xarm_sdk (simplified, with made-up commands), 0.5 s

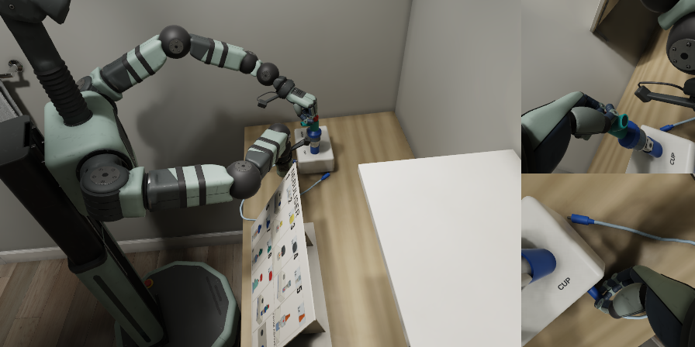R 586 8 835, 38 78 -49, -19 -46 -87, 7, tips 12 29 105, 20 50 105, 5 47 106, -8 34 49. L 664 -20 999, 19 -23 -95, -58 75 -30, 0, tips 29 -55 86, 17 -35 53, 4 -34 54, -8 -32 50. Base. Camera 220 -884 1755, 20 68 -70, 91 -39 -12
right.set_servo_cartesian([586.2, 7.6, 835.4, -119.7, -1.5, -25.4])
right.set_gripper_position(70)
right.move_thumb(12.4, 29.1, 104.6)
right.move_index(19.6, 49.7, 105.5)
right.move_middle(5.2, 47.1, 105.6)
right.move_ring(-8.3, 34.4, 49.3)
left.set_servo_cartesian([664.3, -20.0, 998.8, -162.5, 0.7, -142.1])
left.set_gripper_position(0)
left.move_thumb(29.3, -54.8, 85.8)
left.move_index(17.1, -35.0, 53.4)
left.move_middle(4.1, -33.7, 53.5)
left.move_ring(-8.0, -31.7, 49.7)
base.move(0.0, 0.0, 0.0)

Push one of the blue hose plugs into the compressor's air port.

right.set_servo_cartesian([590.7, 4.5, 836.2, -119.7, -1.3, -25.4])
right.set_gripper_position(0)
right.move_thumb(13.4, 39.6, 101.1)
right.move_index(19.1, 44.5, 103.8)
right.move_middle(5.2, 41.0, 102.6)
right.move_ring(-8.3, 35.1, 50.3)
left.set_servo_cartesian([662.1, -18.6, 979.7, -164.2, -0.3, -142.1])
left.move_thumb(29.2, -55.3, 86.1)
left.move_index(16.8, -34.8, 53.3)
left.move_middle(5.1, -33.6, 53.5)
left.move_ring(-8.0, -31.7, 49.6)
